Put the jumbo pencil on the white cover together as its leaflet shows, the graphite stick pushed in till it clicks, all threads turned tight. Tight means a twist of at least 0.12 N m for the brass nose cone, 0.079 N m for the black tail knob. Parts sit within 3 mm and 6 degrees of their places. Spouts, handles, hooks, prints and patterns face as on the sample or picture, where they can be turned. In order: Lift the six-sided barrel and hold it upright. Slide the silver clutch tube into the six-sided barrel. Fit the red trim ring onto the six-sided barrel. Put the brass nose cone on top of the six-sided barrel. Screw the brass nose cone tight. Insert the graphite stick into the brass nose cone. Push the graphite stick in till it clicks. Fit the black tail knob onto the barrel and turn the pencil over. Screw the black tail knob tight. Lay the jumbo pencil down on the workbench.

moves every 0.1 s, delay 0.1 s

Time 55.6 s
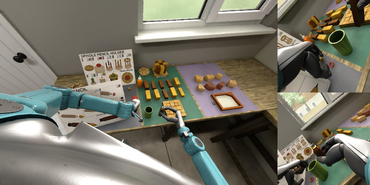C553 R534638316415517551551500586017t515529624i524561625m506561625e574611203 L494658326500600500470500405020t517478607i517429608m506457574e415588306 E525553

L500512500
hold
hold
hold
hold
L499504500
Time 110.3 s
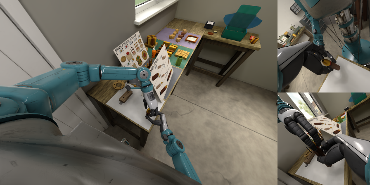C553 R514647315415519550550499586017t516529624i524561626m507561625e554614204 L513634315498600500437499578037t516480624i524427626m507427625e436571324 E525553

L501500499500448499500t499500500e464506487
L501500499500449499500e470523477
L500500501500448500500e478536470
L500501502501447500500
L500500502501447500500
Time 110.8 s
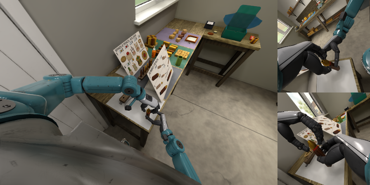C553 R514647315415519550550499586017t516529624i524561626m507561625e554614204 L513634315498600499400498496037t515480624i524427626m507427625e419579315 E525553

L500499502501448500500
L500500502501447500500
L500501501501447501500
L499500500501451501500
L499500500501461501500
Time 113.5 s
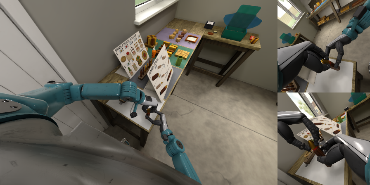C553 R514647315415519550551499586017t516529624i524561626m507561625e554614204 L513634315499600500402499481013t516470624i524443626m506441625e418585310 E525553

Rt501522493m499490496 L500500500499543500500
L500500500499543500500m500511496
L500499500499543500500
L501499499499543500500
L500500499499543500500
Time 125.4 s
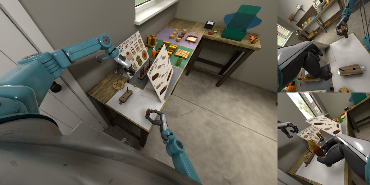C553 R514646315415519550550499586017t516529624i524561626m506561625e555614204 L478617368500600500402500520026t516481607i516424608m506456574e412561321 E525553

L500548500e512517498
L500546499e513516499
L500536500
L500526500
L500513500
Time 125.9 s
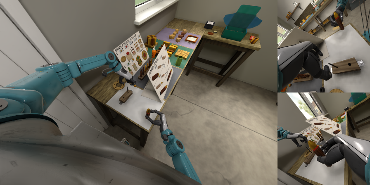C553 R514647315415519550550499586017t516529624i524561626m506561625e554614204 L478640369500600500402500520026t516481607i516424608m506456574e418570320 E525553

hold
hold
hold
hold
L499507501t501495500i501505500
L498515502499500500500
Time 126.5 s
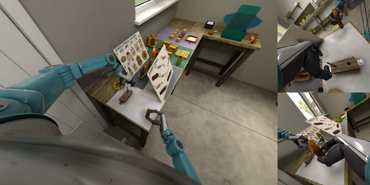C553 R514647315415519550550499586017t516529624i524561626m506561625e554614204 L478642368500600500402500520026t516481607i516424608m506456574e419572320 E525553

L499518501i500505500
L500516500i500505500
L500510500i501505500
Lt500499500i501505500
L500500500t500497499i501505500
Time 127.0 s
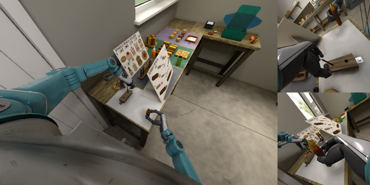C553 R514647315415519550550499586017t516529624i524561626m506561625e554614204 L477649369500600499402500520017t517476607i517432608m506456574e424575320 E525553

Lt500496499i500505500
Lt500496500i500505500
Lt500497500i500505500
Lt501497500i501505500
Lt501496500i501505500
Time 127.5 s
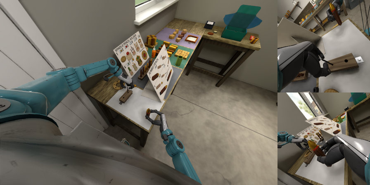C553 R514647315415519550550499586017t516529624i524561626m506561625e554614204 L477649369500600500402500520009t517472607i518439608m506456574e424575320 E525553

Lt500496500i500505500
Lt500496500i501505500
Lt500496500i501505500
Lt500496500
Lt500496500
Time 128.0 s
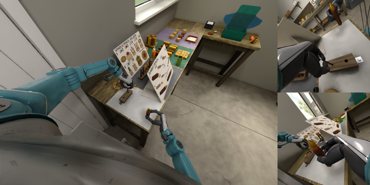C553 R514647315415519550550499586017t516529624i524561626m506561625e554614204 L477649369500600500402500520000t518466607i519446608m506456574e424575320 E525553

Lt500500499i500502499
Lt500498498i500504497m500500498
Li500505497m500500497
Lt501496498i501505497m500500497
Lm500500497
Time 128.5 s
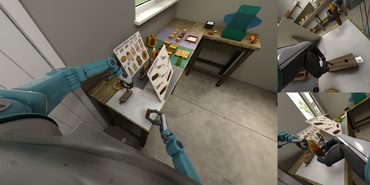C553 R514647315415519550550499586017t516529624i524561626m506561625e554614204 L477649369500600500402500520000t517465606i519448608m506456573e424575320 E525553

Lt501495498m500500497
Lm500500497
R500501500 L500499500m500500497
R501504499502500499500 L500491500
R501509498503500497500 L500482500m500500497
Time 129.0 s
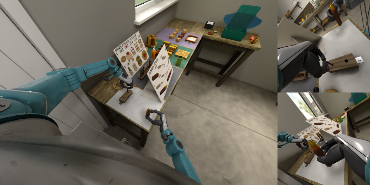C553 R514647315415519550550499586017t516529624i524561626m506561625e554614204 L477649369500600500402500520000t518465606i520448608m506456568e424575320 E525553

R500510498 L499475500
R500509499501500499500 L500471500m500500497
L500463500
L500454500e483478502
L500449499t500496498m500499499e484476503
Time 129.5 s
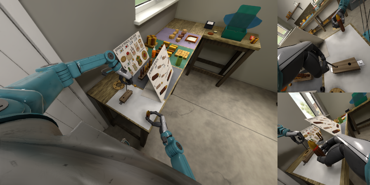C553 R514651314416520550550495586017t516529624i524561626m506561625e549614205 L478635369500600500402500520000t518464606i520449608m506456564e417569320 E525553

L502449497e487478502
R500500500 L507451490e488481501
L512455482
L519464472499505499500
L524474465499511498500
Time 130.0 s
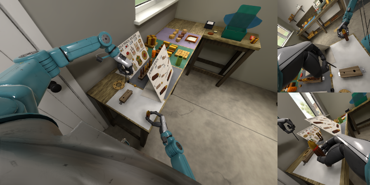C553 R514651314416520550550495586017t516529624i524561626m506561625e549614205 L480609365500600500402500520000t518464606i520449608m506455563e410558321 E525553

L528483460499514498500
Ri497487495 L529490458499514498500
L530496457498514498500
L529500457498513498500e513504505
L530501456498512498500
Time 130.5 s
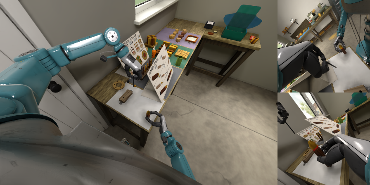C553 R514651314416520550550495586017t516529624i523561625m506561625e549614205 L494601344503600498409503541000t518464606i520449608m506455563e412558322 E525553

L530501457499512498500
L529504457499513498500
L528508459499514498500
L523518467499510498500
L516527477
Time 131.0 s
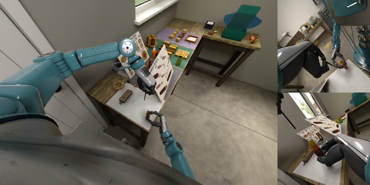C553 R514651314416520550550495586017t516529624i523561625m506561625e549614205 L510603321505600496421506561000t518464606i520449608m506455563e422563325 E525553

L507528488
L502523496e501507497
L500513500
hold
hold
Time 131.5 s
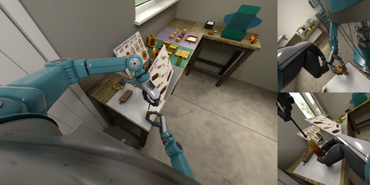C553 R514651314416520550550495586017t516529624i523561625m506561625e549614205 L514614315506600495424508564000t518464606i520449608m506455563e425568323 E525553

hold
L500500501
hold
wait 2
L499502496501500499500
L499504494502500498500
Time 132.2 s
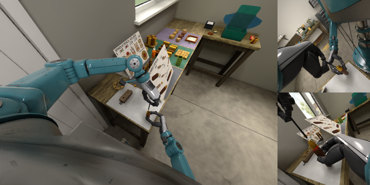C553 R514651314416520550550495586017t516529624i523561625m506561625e549614205 L514615315506600495424508564000t518464606i520449608m506455563e425568323 E525553

L499504495
hold
L500500500500500499500
hold
hold
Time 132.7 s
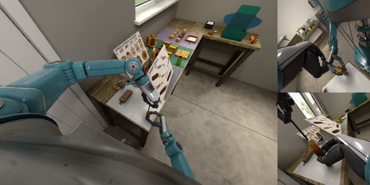C553 R514651314416520550550495586017t516529624i523561625m506561625e549614205 L514616314508600497424508564000t518464606i520449608m506455563e423569323 E525553

hold
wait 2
L501501499
L501502499
L500503500
L500504500
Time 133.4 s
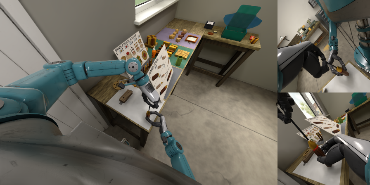C553 R514651314416520550550495586017t516529624i523561625m506561625e549614205 L514616313508600497424509564000t518464606i520449608m506455563e424569322 E525553

L500504500
L500504500
L500503500
L500503500
hold
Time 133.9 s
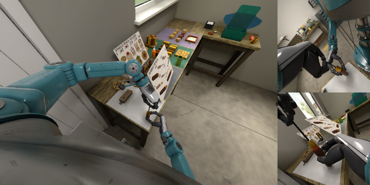C553 R514651314416520550550495586017t516529624i523561625m506561625e549614205 L514618313508600497424509564000t518464606i520449608m506455563e424570322 E525553

hold
hold
L500507500
L500516500
L500522500
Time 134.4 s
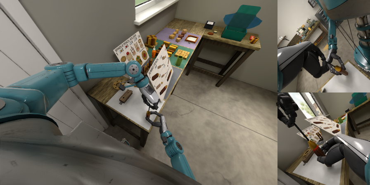C553 R514651314416520550550495586017t516529624i523561625m506561625e549614205 L514620313508600497424508564000t518464606i520449608m506455563e424571322 E525553

L500525501501500500500
L500525501
L500523501
L500517500
L499512500
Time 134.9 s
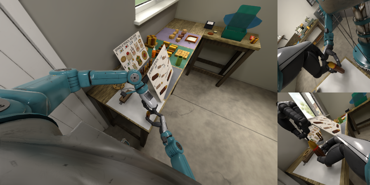C553 R514651314416520550550495586017t515529624i523561625m506561625e549614205 L514633314508600497424508564000t518464606i520449608m506455563e425576319 E525553

L499507500
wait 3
L500500500t501498500i500502499
Lt501500500i500501500
L500499500t500501500i500499500
L500497500t500502500i500498500
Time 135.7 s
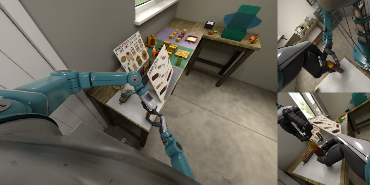C553 R514651314416520550550495586017t515529624i523561625m506561625e549614205 L514635314508600498424508564000t518465606i520448608m506455563e425577319 E525553

L500493501t500503500i500497500
L500488501t500503500i500497500
L500481500t499508501i499489500m500501504
L500478500i498489500m500501507
L500480500t499503500m500502507
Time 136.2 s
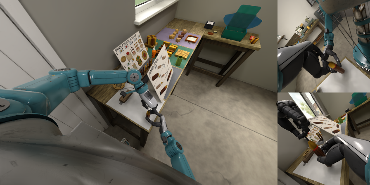C553 R514651314416520550550495586017t515529624i523561625m506561625e549614205 L514630314508600498424508564005t518469606i519443608m506456564e424575320 E525553

L500485500t500499500m500500506
L500492500m500500504
Lm500499503
hold
Lm500500501
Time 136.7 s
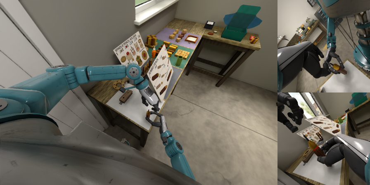C553 R514651314416520550550495586017t515529624i523561625m506561625e549614205 L514623314508600498424508564012t517472607i518434608m506456574e424573321 E525553

hold
Lt504498501i499497501m500500502
Lt525486502i498481508m499500514
Lt543468495i499452507m498471546
Lt544451482i506434492m497418544
Lt523444470i509448485m499398515
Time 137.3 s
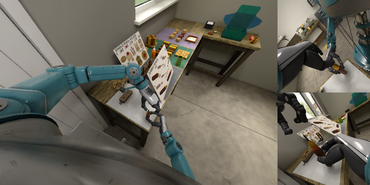C553 R514651314416520550550495586017t515529624i523561625m506561625e549614205 L514623314508600498424508564014t551453608i515401618m505447608e424573321 E525553

Lt497451468i509470482m500422486
Lt487470480i506489491
Lt490487492i503494494m501489491
Lt494495497m500494494
L501502499500498499500t497499500m500495495
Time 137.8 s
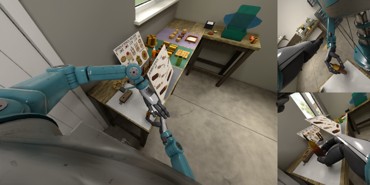C553 R514651314416520550550495586017t515529624i523561625m506561625e549614205 L514623314508600498424508564028t558397574i526357597m504350605e424573321 E525553

L504505499499493497500e494501498
L506509499497487493500
L509513499496481490500
L511516498495477488500
L513518497494474487500
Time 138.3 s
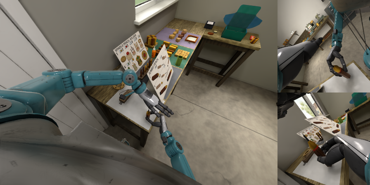C553 R514651314416520550550495586017t515529624i523561625m506561625e549614205 L518628313522597496412522541030t555396574i526357597m504347602e418577316 E525553

L514519497495473486500
L513519497495473486500
L512519497495476487500
L510519497496481489500
L507522498498487493500
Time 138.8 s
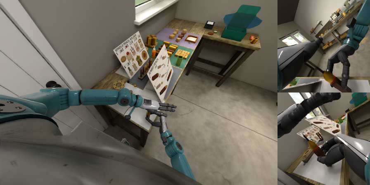C553 R514651314416520550550495586017t515529624i523561625m506561625e549614205 L525637312543590501410543501030t555396574i526357597m504347602e414588305 E525553

L503525500
L501522501
L500516501
L500510501
L499506500500500500500
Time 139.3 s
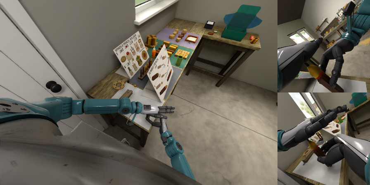C553 R514651314416520550550495586017t515529624i523561625m506561625e549614205 L527647312546588504412547493030t555396574i526357597m504347602e415594299 E525553

hold
hold
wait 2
L500505498
L500508498
L500509498
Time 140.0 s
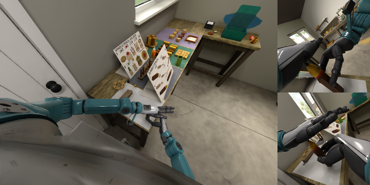C553 R514651314416520550550495586017t514529624i523561625m506561625e549614205 L527647313546589504412546493030t555396574i526357597m504347602e416595299 E525553

L500508499
L500507499
L500507499
L500507499
L500506499
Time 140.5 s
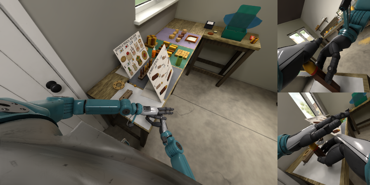C553 R514651314416520550550495586017t514529624i523561625m506561625e549614205 L526650312546589504412546493030t555396574i526357597m504347602e417595299 E525553

L500507498
L499507498
L499508498
L499509498
Rt505521494 L500510497
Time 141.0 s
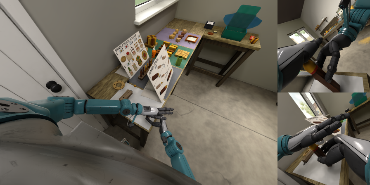C553 R514651314416520550550495586017t514529624i523561625m506561625e549614205 L527651313546589504411546493030t555396574i526357597m504347602e417595300 E525553

L499511496
L500509497t502500500
L499510497
L499511496t499500500
L500512496t498499500
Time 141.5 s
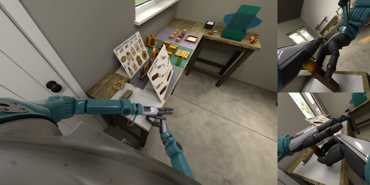C553 R514651314416520550550495586017t514529624i523560625m506562625e549614206 L527652313545589505411545493030t558397574i526356597m504347602e418595300 E525553

L500512495
Lt498499500
hold
Rt506522493i499488496 Lt498499500
hold
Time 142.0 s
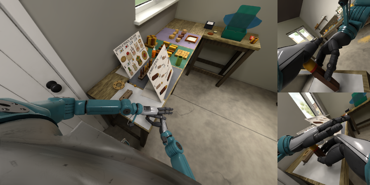C553 R514651315416520550550495586017t514529624i523561625m506562625e549614206 L526652314544590505411544493029t556396574i526356597m504347602e418595299 E525553

L501506493
L501497493t499500500
L500482494498502498500t500501500
L497464497499501503500t499500500
L491453500499501510500
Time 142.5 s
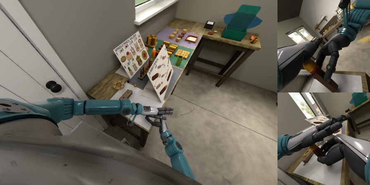C553 R514650314416519550550494586017t515529624i524561625m506562625e549614205 L526650312544590503410544493029t555396574i526356597m504347602e416595298 E525553

L484450504499500518500t500499500
L480450506499500522500
L480452505498500522500t501500500
L483459504498500519500
L487470502498500515500
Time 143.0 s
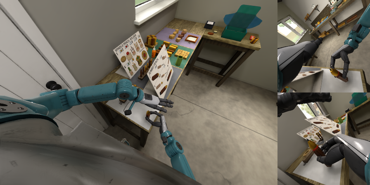C553 R514651314416520550550495586017t516529625i524561625m506561625e549614205 L516623314512599501401512493029t556396574i526356597m504347602e416586308 E525553

L492482501499500510500t501500500
L497492501
Lt499500500
Lt497499500
Lt496499500
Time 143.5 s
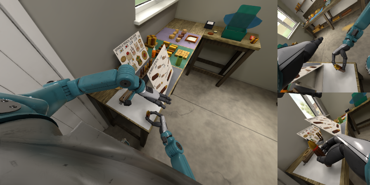C553 R514651314416520550550495586017t516529625i524561625m506561625e549614205 L513616314500600500400500492030t557397574i526356597m504347602e419584312 E525553

Lt501500500
Lt513509504i500505505m500502502
Lt525534521i499511512m501513511
Lt514563539i498526522m502529520
Lt479586545i498528520m502536519
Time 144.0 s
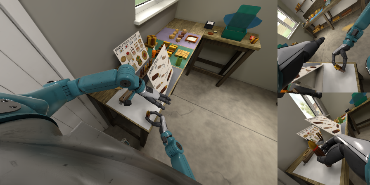C553 R514651314416520550550495586017t516529625i524561625m506561625e549614205 L513616314500600500400500493034t567405579i526361602m504351606e419584312 E525553

Lt441587531m501533512
Lt449558513i499515508
Lt465531499m500509501
hold
Lt493505498
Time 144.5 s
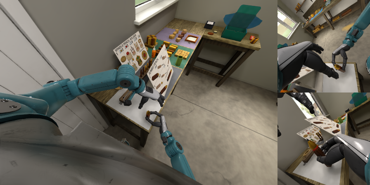C553 R514651314416520550550495586017t516529625i524561625m506561625e549614205 L513616314500600500400500493096t522508625i524393623m506393625e419584312 E525553

hold
hold
Rt502522493
hold
hold
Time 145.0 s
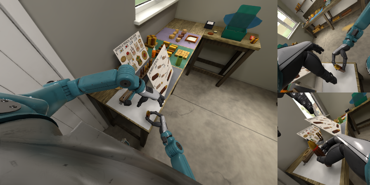C553 R514651314416520550550495586017t516529625i524561625m506561625e549614205 L513616314500600500400500493096t515513623i524394624m506393625e419584312 E525553

hold
hold
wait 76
Rt502522493
hold
hold
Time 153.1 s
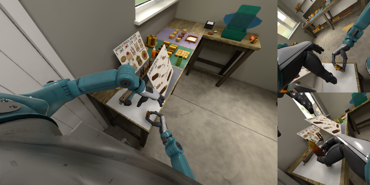C553 R514651314416520550550495586017t516529625i524561625m506561625e549614205 L513616314500600500400500493096t515513623i524394624m506393625e419584312 E525553

hold
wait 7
L494502506499494499500t500490501i500509501m500505500
Rt502521493i498489496m500492497 L486504514499488498500t500484501i500515501m500511500
Rt502520493i498490496m500493497 L477508522498482496500t500483501i500515501m500513500
Rt502519494 L471510528497476495500t500486500i500513500m500512500
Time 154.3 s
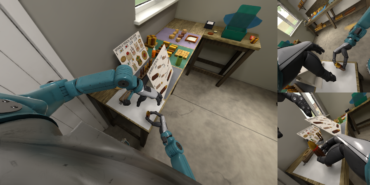C553 R514651314416520550550495586017t515529625i524561625m506561625e549614205 L510617317501600499401501484088t515504624i524403625m506398625e415583310 E525553

L467512532497472494500t500486500i500513500m500512500
L465512534497471494500t500488500i500512500m500512500
L465512535497471494500t500495500i500505500m500512500
L465512535497471495500t500497500i500505500m500510500
L467513535498471495500t500498500m500505500
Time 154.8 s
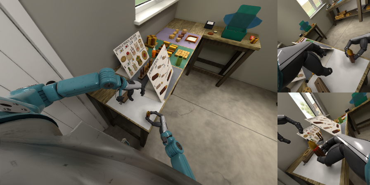C553 R514651314416520550550495586017t515529624i524561625m506562625e549614205 L494623334513599497421508440050t515485624i524422625m506418625e398580301 E525553

L469513535498471494500t500497500m500504500
L472514535497471494500t500496500m500501500
L476515536497471495500t500499500m500501500
L480517540497471495500t500497500i500502500m500502500
Rt502518494i499491497 L483520543497471495500t500491499i500506500m500505499
